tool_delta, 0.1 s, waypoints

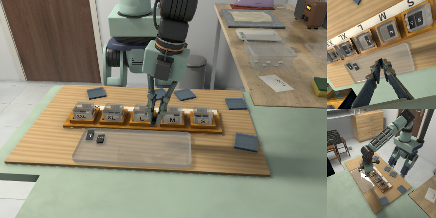R -21 395 557, -18 98 1, 97 18 -17, 11. Base. Camera 492, 0 56 83, 100 0 0

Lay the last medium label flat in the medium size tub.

R568534493518500491499 B500500500
